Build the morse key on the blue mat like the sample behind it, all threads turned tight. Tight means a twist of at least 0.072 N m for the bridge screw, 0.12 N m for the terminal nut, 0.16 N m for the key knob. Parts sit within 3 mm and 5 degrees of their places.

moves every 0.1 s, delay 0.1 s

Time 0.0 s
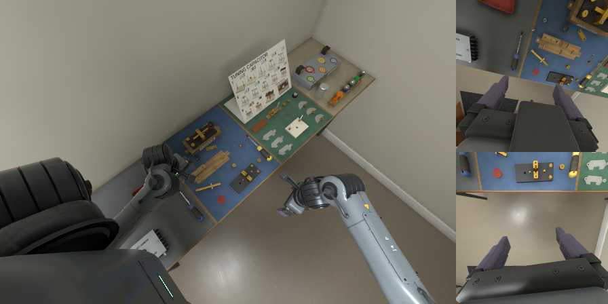C566 R559692287491599511561497579094e585602213 L461687307514599501565490576094e412641234 E548566

hold
B500500502
B501499507
B503498513
B504496520
B505495527
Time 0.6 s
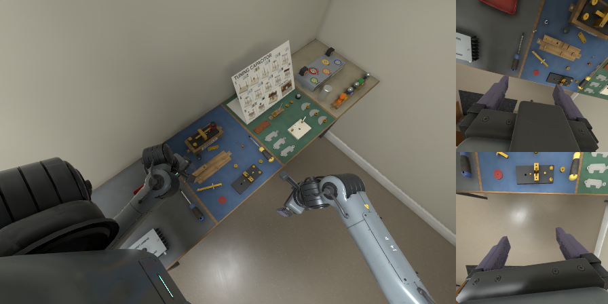C566 R559692288491599510561497579094e585602213 L460687307514599501564490576094e412641234 E548566

B506495533
B508494539
B509493545
B510492551
B510491556
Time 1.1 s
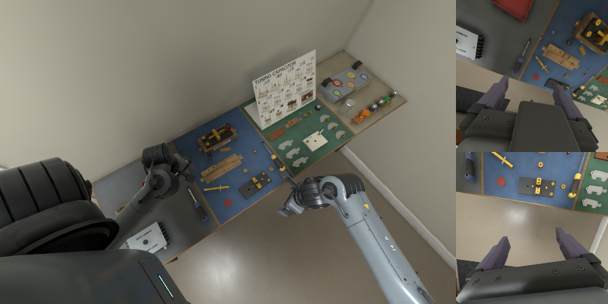C566 R555693288491599510560497580094e582604212 L457688306514599501563490577094e409643233 E548566

B511491560
B512490565
B514489569
B515489573
B515489575
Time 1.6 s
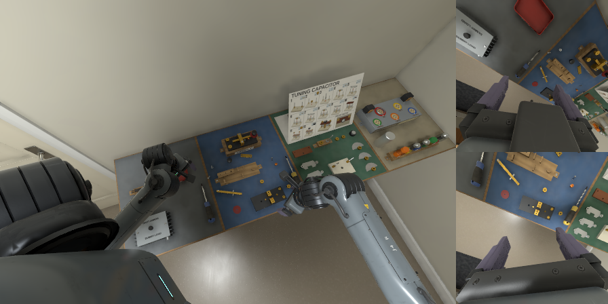C566 R558691289491599510559497581094e585602212 L459687306514599501562490578094e412641233 E548566

B515488578
B515488580
B516488581
B516488582
B516487583
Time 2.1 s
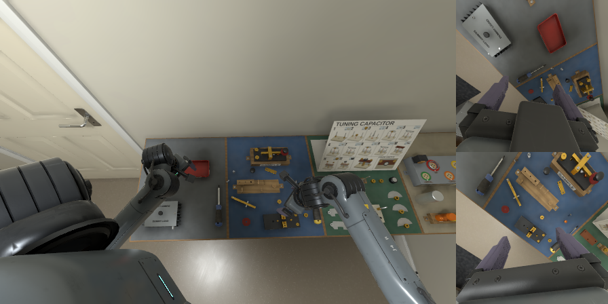C566 R552693289491599510559497581094e580604212 L453688306514599501562490578094e407643233 E548566

B516487583
B516488582
B516488581
B515488579
B515488576
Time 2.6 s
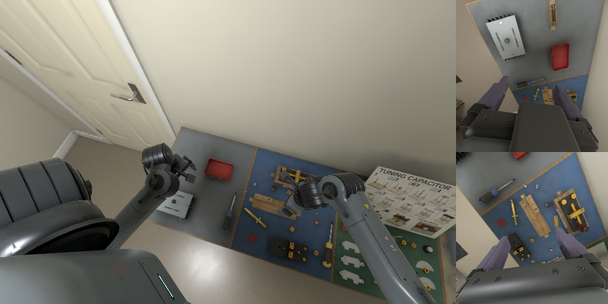C566 R552695292491599510560497580094e579606214 L453690309515599501563490577094e406645237 E548566

B514489574
B514489570
B513490566
B512490563
B511491558
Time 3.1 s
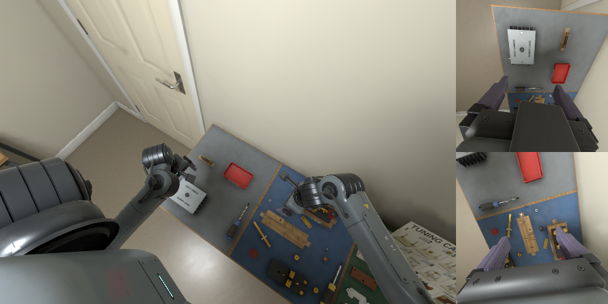C566 R556693289491599510559497580094e583604212 L457688306515599501563490577094e410643233 E548566

B510492553
B509493547
B508493542
B507494536
B506495529
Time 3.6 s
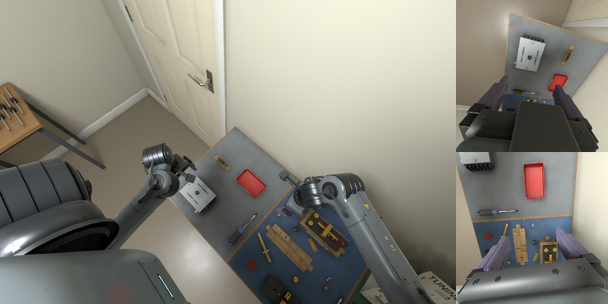C566 R559693286491599510560497580094e586604210 L460688304515599501564490576094e413643231 E548566

B504496523
B503497517
B502499510
hold
hold
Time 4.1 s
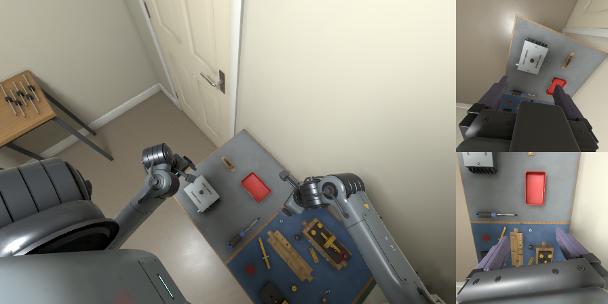C566 R559693285491599511561497579094e586604210 L461688305514599501565490576094e413643231 E548566

hold
hold
hold
R500501500 L500501500
R500505500e500505500 L500505500e500505500
R500513500e500513500 L500513500e499514500
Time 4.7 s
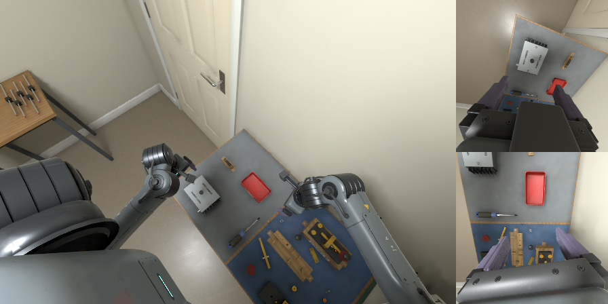C565 R558692288491599511561497579094e585602214 L460687308514599501564490576094e412641234 E548566

R500521500e500520500 L500520500e500520500
R500525500e499523500 L500525500e504522498
R500525500e499523500 L500526500e506521496
R500522500e500521500 L500522500e502520498
R500520500e500520500 L500520500e499520500
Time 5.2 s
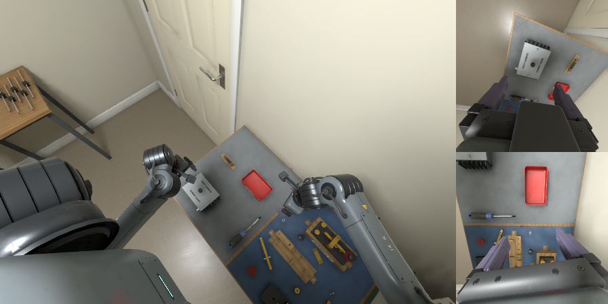C566 R559697284491599511562497579094e585605210 L461692305514599501565490575094e414644231 E548566

R500517500e501519500 L500518500e497520502
R500512500e502516499 L500512500e492518504
Le493509504
hold
hold
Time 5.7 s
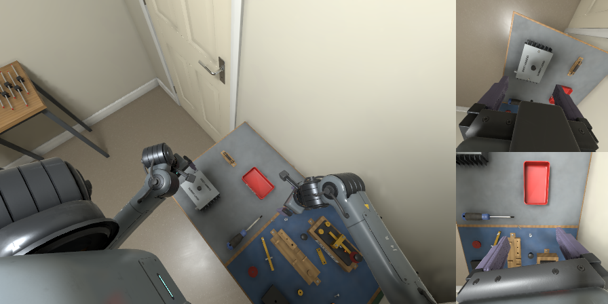C566 R560691283491599511561497579094e587602209 L462686302514599501564490576094e414641229 E548566

hold
hold
L500501500 E497500
E482501
E456501
E425502
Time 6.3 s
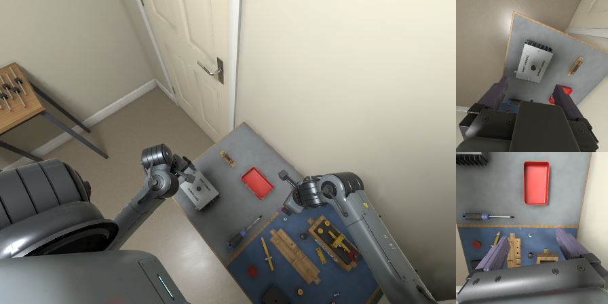C566 R560692284491599510560497580094e588603210 L462687302514599501564490577094e414641228 E547566

E396503
E371505
E354505
E345506
E345505
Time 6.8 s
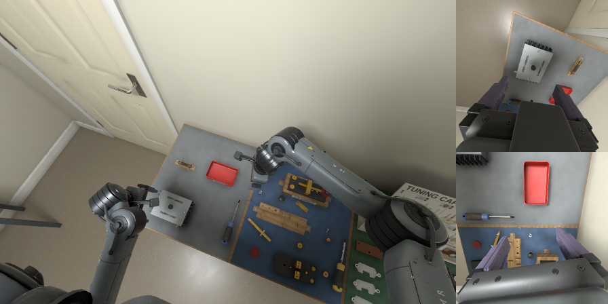C567 R525694306487599505516497599094e584605253 L429689277512599508521490597094e422644189 E515567

E354505
E373504
E398503
E430502
hold
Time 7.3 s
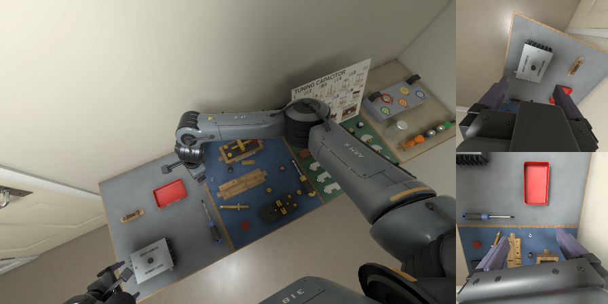C568 R467687306487599495441497581094e546598311 L421682218503599514445490583094e478636151 E471568

hold
hold
hold
hold
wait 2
R516503498500504499500
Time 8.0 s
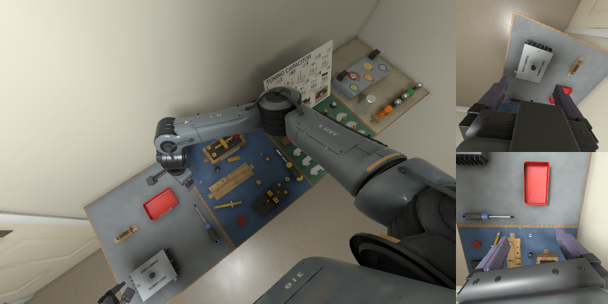C568 R455691298489599492427497569094e531602318 L426686203501599514431490572094e494640147 E464569

R533505496501508498500
R545508495501511498500
R549508494500512498500
R552508493500513497500
R552509493501513497500
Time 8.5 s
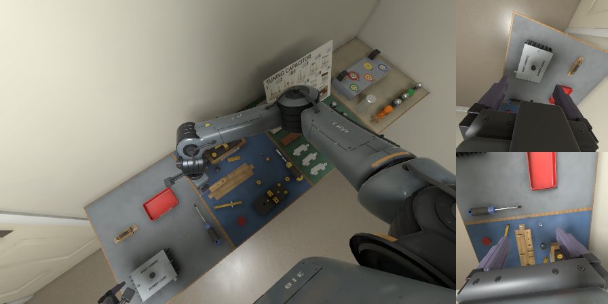C568 R472694296490599495439498579094e546605322 L426686203501599514431490572094e494641147 E464569

R552509493501513497500
R552509493500513497500
R551508493500512498500
R552508493501512498500
R552509493501513497500
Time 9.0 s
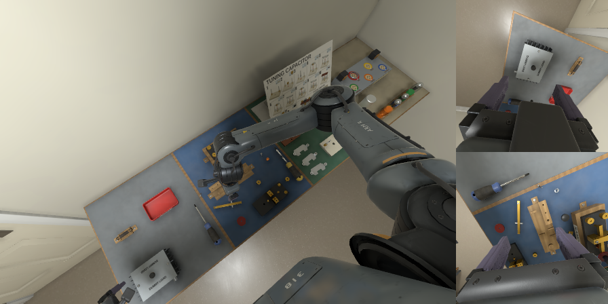C568 R501698292494600498460500592094e569608323 L426686203501599514431490572094e494641147 E464569

R551509493500513497500
R550508493500512498500
R548508494500512498500
R539506495500510498500
R527504496500506498500
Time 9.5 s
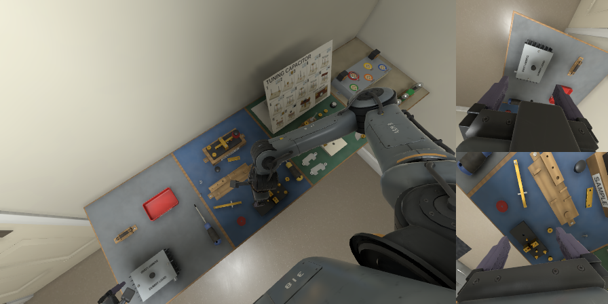C568 R529703288498600500483500599094e592606320 L426686203501599514431490572094e494641147 E464569

R513502498500503499500
hold
hold
hold
hold
R500512510500492500460
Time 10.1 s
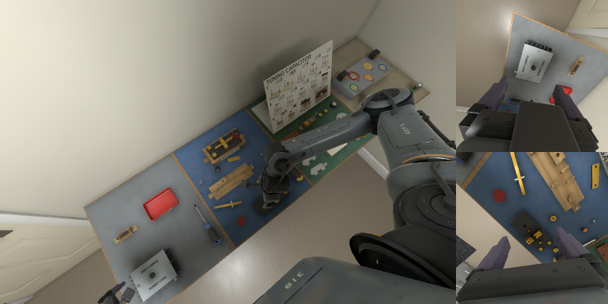C568 R537704287500600500489500599094e598605319 L426686203501599514431490572094e494640147 E464569

R500525520500484500460
R500534526500479500460
R500537528500477500500
R500536528500477501460
R500533525501479501465
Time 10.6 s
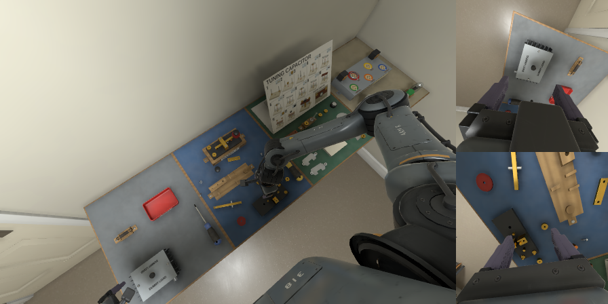C568 R537718297501600500461501592068e596606318 L426686203501599514431490572094e494640147 E464569

R500527518501486500500
R499521508500493500500
R500512503
hold
hold
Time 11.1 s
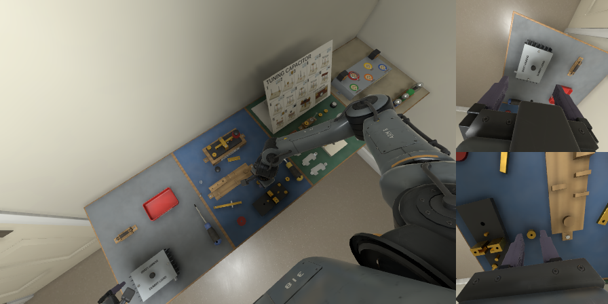C568 R536731306500600500441500581033e591610318 L426686203500599514431490572094e494640147 E464569

hold
hold
R501507499
R501514499
R501515499
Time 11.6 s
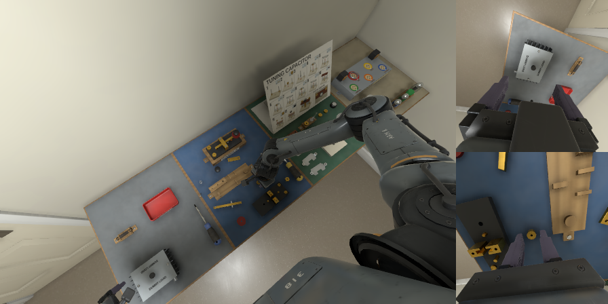C568 R537733305500600500441500581033e591611318 L426686203501599514431490572094e494640147 E464569

R500511500
R500506501
hold
hold
R500500500500499500475
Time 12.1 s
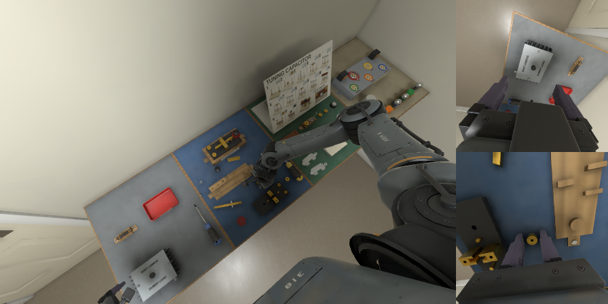C568 R537737305500600500441500581033e589613316 L426686203501599514431490572094e494640147 E464569

hold
hold
hold
hold
hold
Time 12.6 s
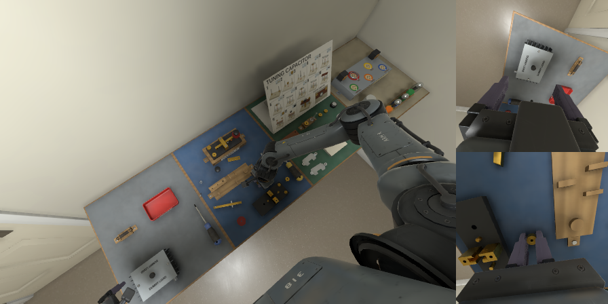C568 R537737305500600500441500580018e589613316 L426686203501599514431490572094e494640147 E464569

hold
hold
R501485499500501500500
R505471498
R519471494500503500500
R534478487500506500500
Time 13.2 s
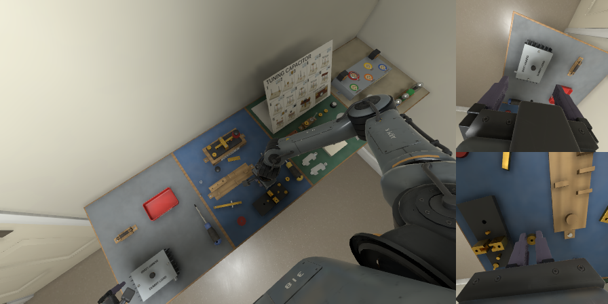C568 R539729305500600500442500581018e593610318 L426686203501599514431490572094e494640147 E464569

R543486482500508500500
R544491482500508500500
R541496483499507500500
R537501485500507500500
R526507489500505500500
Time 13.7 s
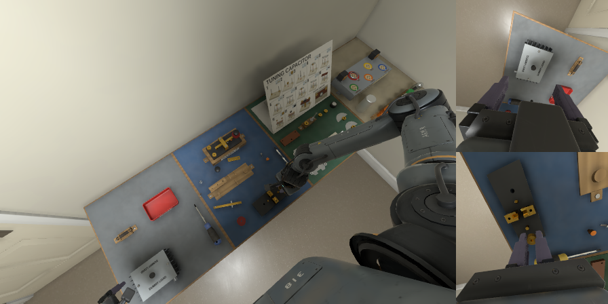C568 R561723296500600500454500589018e612600314 L426686203501599514431490572094e494641147 E464569

R515512494500502500500
R505509499
hold
R500500500
hold
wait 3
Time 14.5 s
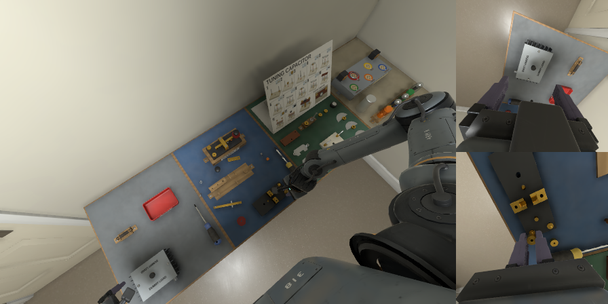C568 R567727293500600500457500590018e615599311 L426686203501599514431490572094e494640147 E464569

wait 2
R501501501
R501503501
R501505500
R500505500
R500505500
R501505500
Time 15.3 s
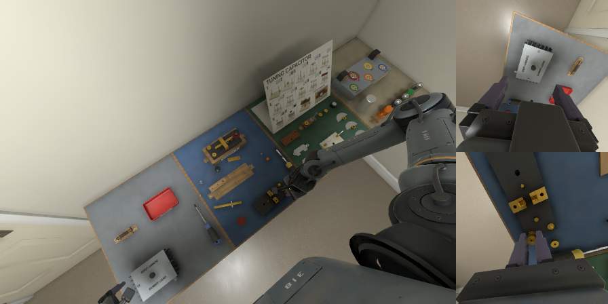C568 R567729293500600500457500590018e615600311 L426686203501599514431490572094e494640147 E464569

hold
hold
hold
R499502500
R499504500
R500505500
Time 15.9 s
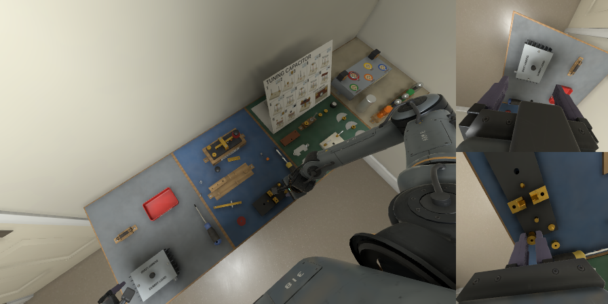C568 R568730293500600500457500590018e614602311 L426686203501599514431490572094e494640147 E464569

R500504500
R500503500
hold
hold
R500501500500524500500
